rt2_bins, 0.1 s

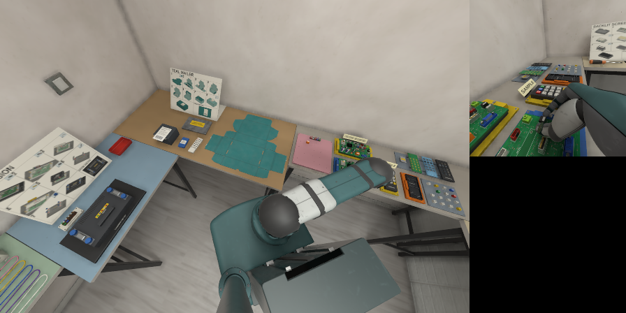R 141 -771 836, 54 -46 -71, -64 -77 0, 8, tips 16 31 124, 16 62 125, 7 44 67. Base. Camera 6 150 1684, 51 -18 -84, -32 -95 0

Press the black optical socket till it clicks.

0 128 128 131 128 128 128 236 128 128 128 128 128 128 128 128 129 128 128 128
